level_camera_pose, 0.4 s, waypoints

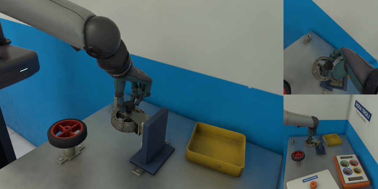R -20 316 517, 0 100 0, 58 0 81, 36, tips 15 21 124, 24 73 125, 6 72 125, -10 40 66, -21 39 60. Base. Camera 1286, 2 48 88, 100 -5 0
R495579379500600500558500581036t500500500i500500500m500500500r500500500l500500500 B500500500

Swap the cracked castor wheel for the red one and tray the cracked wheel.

R500579373500600500558500581036t499501500l500501500
